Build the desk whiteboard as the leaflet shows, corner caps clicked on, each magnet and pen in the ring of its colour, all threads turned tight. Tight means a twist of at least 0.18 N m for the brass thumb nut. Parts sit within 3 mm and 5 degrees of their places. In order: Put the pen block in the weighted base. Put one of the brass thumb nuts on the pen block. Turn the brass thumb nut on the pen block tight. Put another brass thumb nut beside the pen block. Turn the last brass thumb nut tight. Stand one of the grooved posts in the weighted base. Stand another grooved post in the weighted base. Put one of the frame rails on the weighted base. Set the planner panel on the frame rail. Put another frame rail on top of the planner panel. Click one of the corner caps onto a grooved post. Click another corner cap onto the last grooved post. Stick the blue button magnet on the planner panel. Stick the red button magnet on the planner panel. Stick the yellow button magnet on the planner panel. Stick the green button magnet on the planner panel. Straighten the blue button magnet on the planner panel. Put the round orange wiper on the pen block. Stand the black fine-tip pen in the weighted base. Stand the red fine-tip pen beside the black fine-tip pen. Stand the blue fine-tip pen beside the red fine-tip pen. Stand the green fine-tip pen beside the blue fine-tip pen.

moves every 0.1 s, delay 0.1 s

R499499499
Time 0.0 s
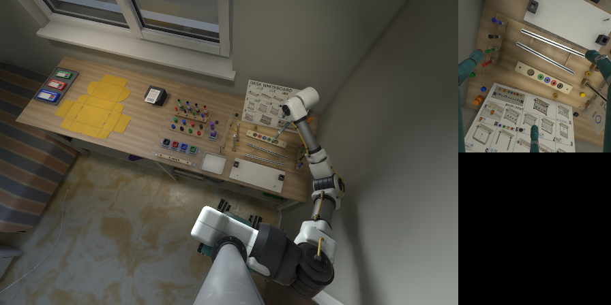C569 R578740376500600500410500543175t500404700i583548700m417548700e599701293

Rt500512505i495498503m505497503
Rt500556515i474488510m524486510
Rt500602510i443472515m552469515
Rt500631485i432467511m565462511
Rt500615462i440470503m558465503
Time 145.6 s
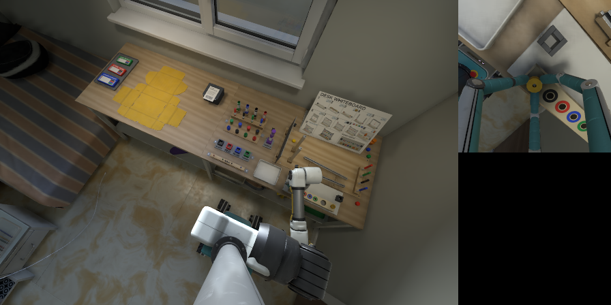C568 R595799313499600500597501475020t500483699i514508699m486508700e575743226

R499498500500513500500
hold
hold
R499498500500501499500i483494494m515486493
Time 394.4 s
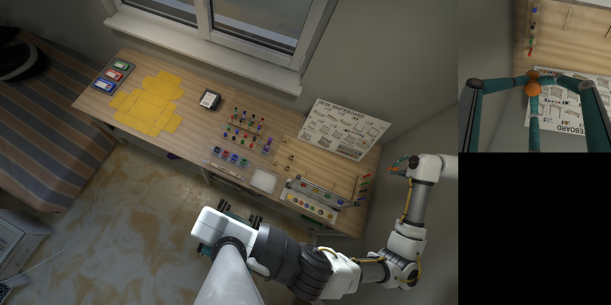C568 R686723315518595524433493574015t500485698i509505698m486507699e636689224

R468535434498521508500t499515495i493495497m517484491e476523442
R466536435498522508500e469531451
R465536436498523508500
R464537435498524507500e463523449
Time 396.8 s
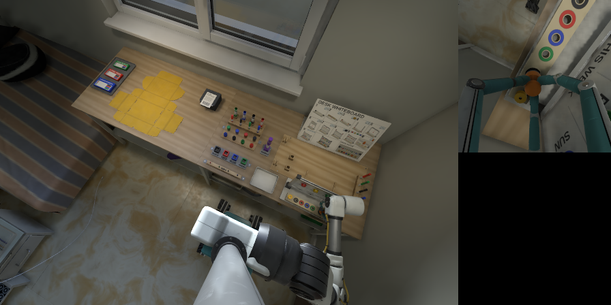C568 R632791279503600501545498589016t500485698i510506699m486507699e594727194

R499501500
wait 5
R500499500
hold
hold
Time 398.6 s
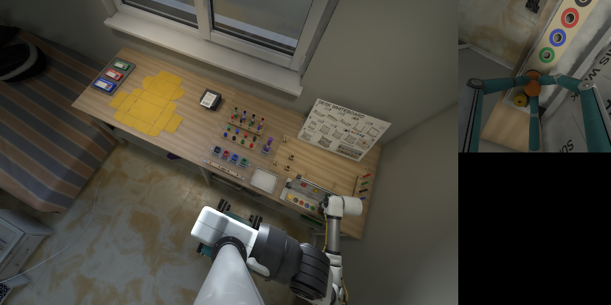C568 R632794279503600501545497589016t500485698i510506698m486507699e593728194

hold
hold
R498502500
R498506500
R499509500
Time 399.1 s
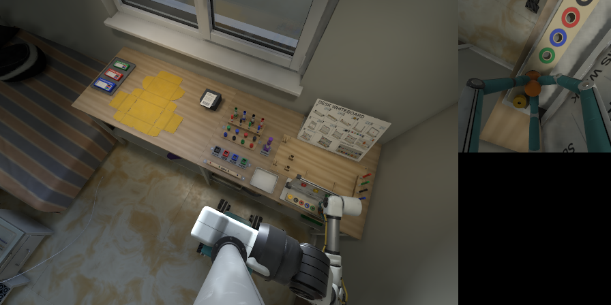C568 R632796279503600501545497589016t500485698i510506698m486507699e593728195

R499509499
R499507500
R499505500
hold
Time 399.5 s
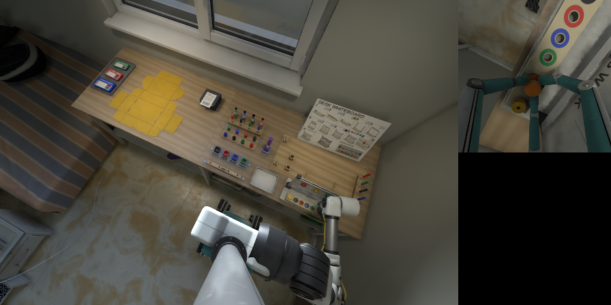C568 R632799279503600501545498589016t500485698i510506698m486507699e592728195

hold
Rt499512496i496498499m514486493
Rt499513496i493497498m516485492
Rt499514495i491495497m518484491
Rt499511497i493497498m514488494
Rt500504499i498499499m505496498
Rt500499500i501500500m499500500
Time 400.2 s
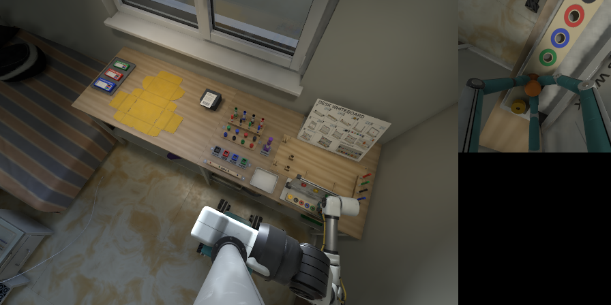C568 R632799280503600501545497589015t500485698i510506698m486507699e593728195

Rt500498500i502501500m499501500
Rt500498500i503502500m498501500
Rt500498500i503502500m498501500
Rt500496500i504502500m496502500
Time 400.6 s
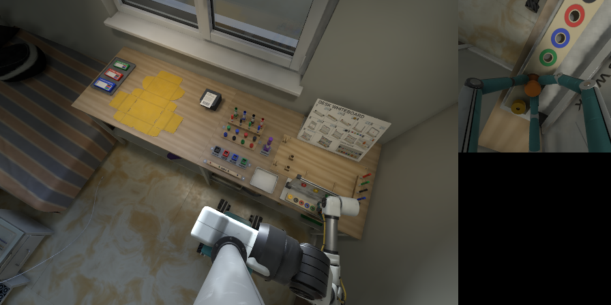C568 R632799279503600501545497589020t500483698i512507698m484509699e592728195

Rt500496500m497501500
Ri504502500m498501500
Ri504503501
Rt500499501m499501500
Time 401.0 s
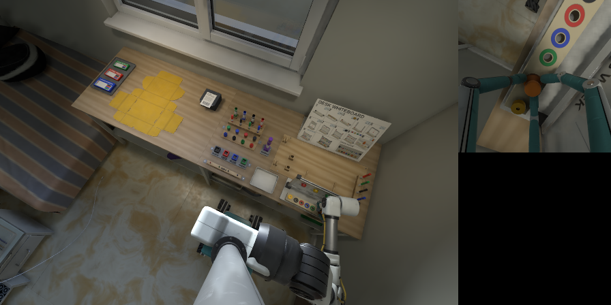C568 R632799279503600501545497589028t500478698i516509698m481510699e592728195

Ri502502501
R499496499
R499489499i501500500
R499480499i501500500
R498476496
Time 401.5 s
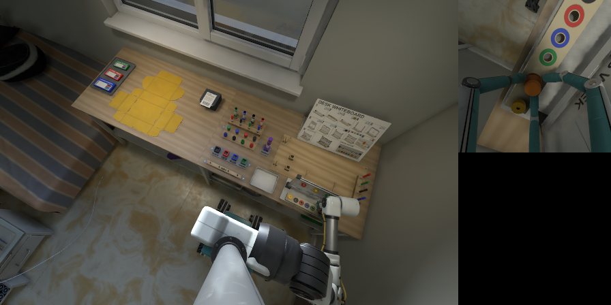C568 R632798279503600501545497589032t500478699i519511699m480511699e592728195

R498477492500498500500
R498480479499494500500
R499480467499490500500
R503475454499486501500
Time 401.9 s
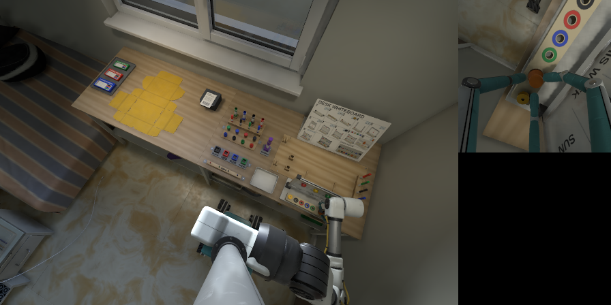C568 R632791277503600501543497590032t500478699i520511699m480511699e594726191

R509469449499484501500
R518462457499485501500
R526456470499486500500
R536449488499489500500e534464490
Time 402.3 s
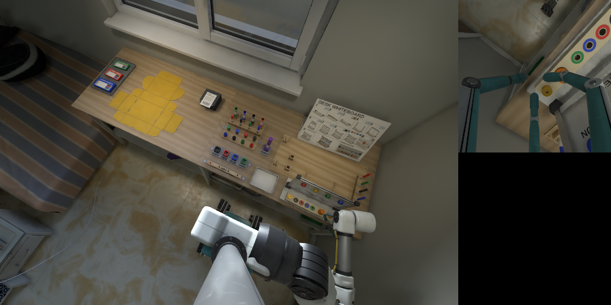C568 R634782261502600501527498596032t500478699i520511699m480511699e595716177

R543445501499491501500e548457501
R548444514499494501500e560446510
R550446523500495501500e558449519
R551449531500496500500
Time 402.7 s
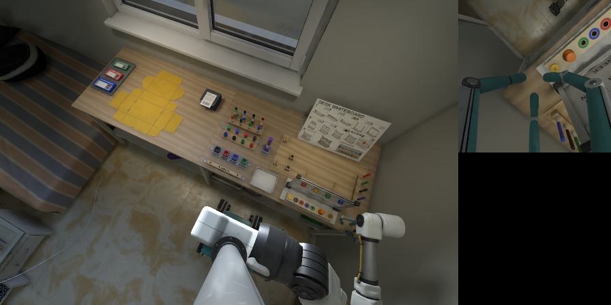C568 R648764259501600501516499599032t500478699i520511699m480511699e609702176

R551454536500496500500
R549462540500496500500e544462541
R547471541500496500500e539462543
R541482539500496500500e531466540
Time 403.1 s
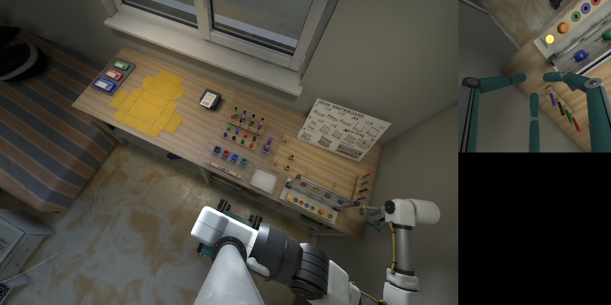C568 R667748272500600500510500599032t500478699i520511699m480511699e630683191

R536492534501496499500e524476538
R531504534501496499500
R529516537501495499500
R527528542501493500500
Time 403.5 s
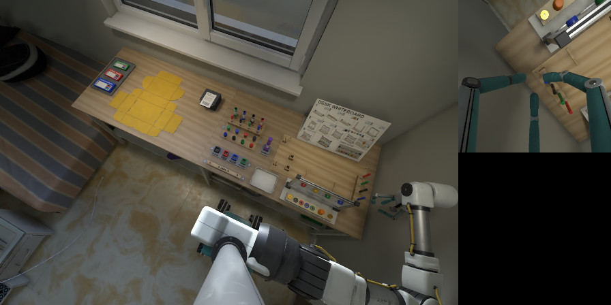C568 R679745283500600500506500600032t500478699i520511699m480511699e636678201

R525540545500491500500
R522550544500489499500
R517556540500488499500
R512555532500488499500
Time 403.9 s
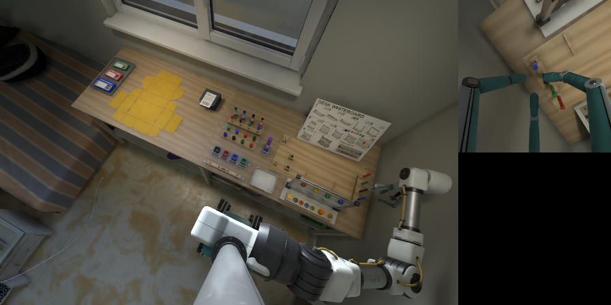C568 R689760299499600500495500600032t500478699i520511699m480511699e634692227

R507549522500489499500e487520540
R503540512501492499500e489517528
R500531505
R498522501
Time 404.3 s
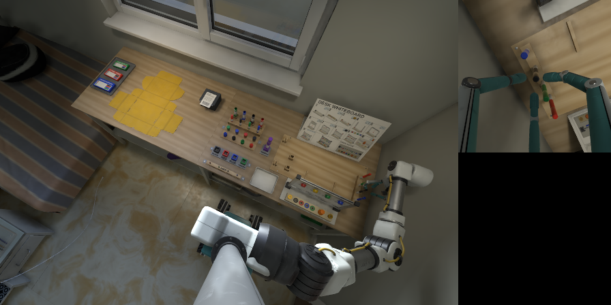C569 R692776306499600500484500599032t500478699i520511699m480511699e632697236

R498514499
R498508499500500499500
R498504499
R498502499
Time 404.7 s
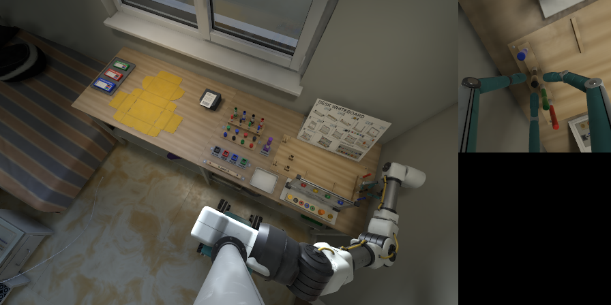C568 R693782306499600500483500598032t500478699i520511699m480511699e630700238

hold
hold
hold
hold
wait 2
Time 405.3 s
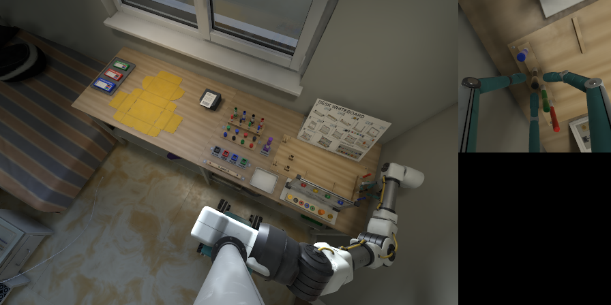C568 R693783306500600500483500598032t500478699i520511699m480511699e630700238

R498497499
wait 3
Rt500504501i496498501m504498501
Rt500503501
Rt500504501
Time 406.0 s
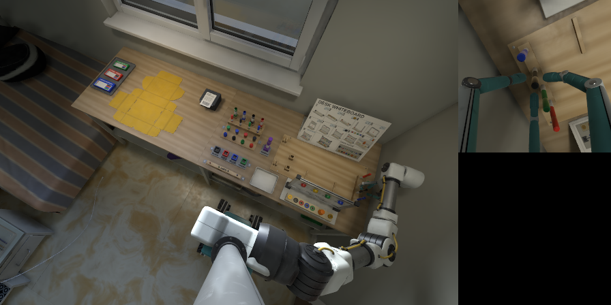C568 R692783306500600500483500598031t500478700i519511700m481511699e630700238

Rt500505500i495497500m504498501
Rt500506500i495497500m505498500
Rt500506500i495497500m505497500
Rt500506499i495497499m506497499
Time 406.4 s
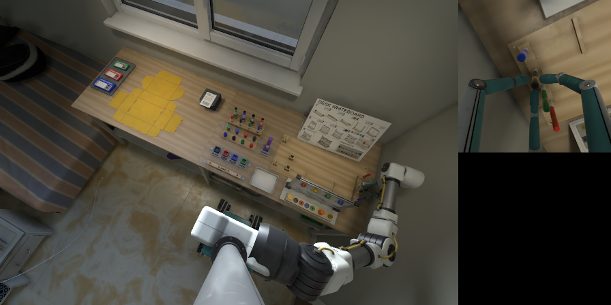C568 R692783306500600500483500598018t500485700i513507700m486508700e630700238

hold
Rt500504499i497498499m504498499
Rt500505499i494497499m506497499
Rt500507498i493496498m507496498
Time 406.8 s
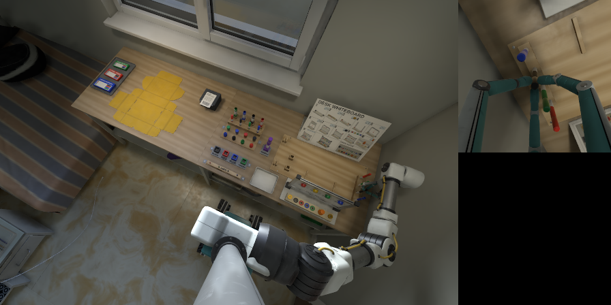C568 R692783306500600500483500598010t500489700i510506700m490506700e630700238

Rt500508498
Rt500508497i492495497m508495497
R498497499t500508497i492494497m508494497
R498489499
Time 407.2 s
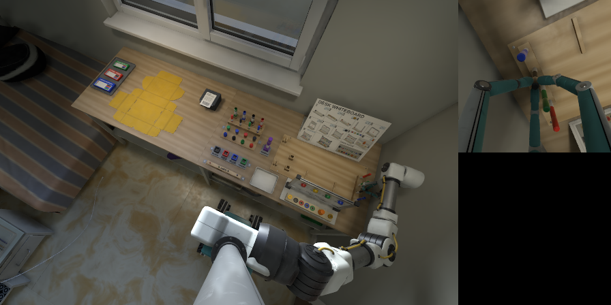C568 R692783306500600500483500598008t500491700i509506700m490506701e630700238

R498480499
R498471499
R497466499500499500500
R495461499500498500500
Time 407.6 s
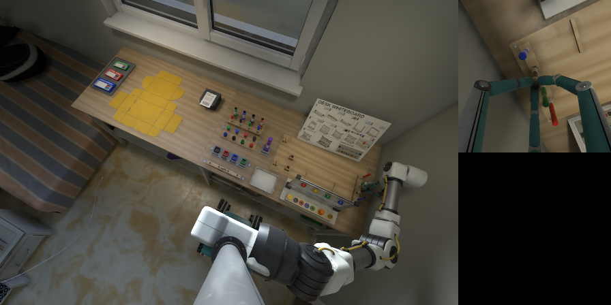C568 R692778306500600500483500598008t500491700i509506700m490506701e631698237

R493455498500497500500
R485445497500493500500
R477437495500489500500
R466434493500484501500
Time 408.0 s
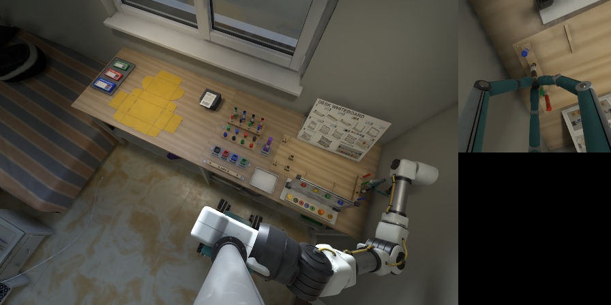C568 R690764306500600500479500598008t500491699i509506700m490506701e633694232

R458435492500480501500e512471471
R450440491500476501500e513464468
R444445489499472501500e512458465
R437453487499469501500e510458466
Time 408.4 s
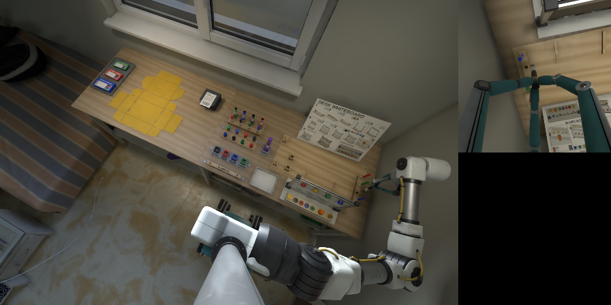C568 R676740304501600500455500589008t500491699i509506700m490506701e638682219

R433459487500466501500
R429465487500464502500
R427470486500461502500
R426476485499459502500
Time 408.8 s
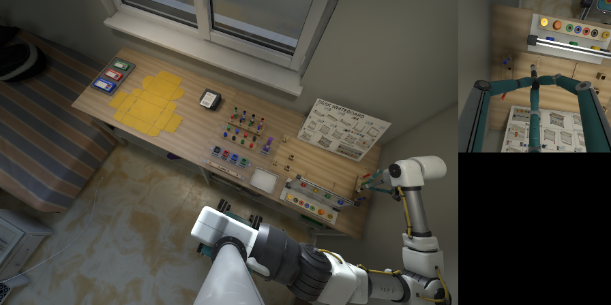C568 R654726300501600500424500565008t500492699i509506700m490506701e640670209

R426483484500457502500
R434494484500460502500
R445506485500464502500
R461522487500472501500
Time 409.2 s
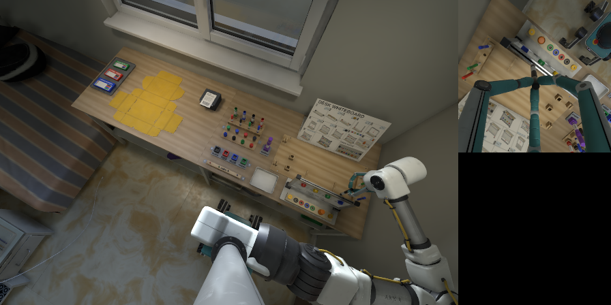C568 R631721294500600500402500522008t500492699i509506700m490506701e640664204

R473536491500478501500
R481551495500486501500
R482561499500492501500
R474564503
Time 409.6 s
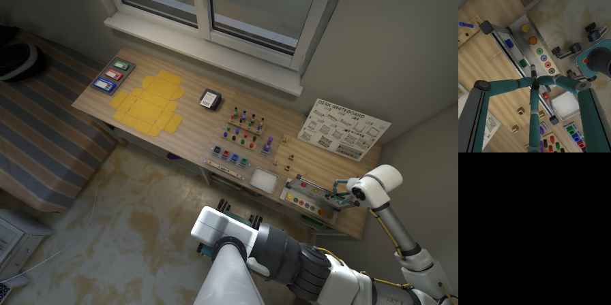C568 R622735291499600500400499497008t500492699i509506700m490506701e639666202

R464562506
R454556508
R449551509
R454543508
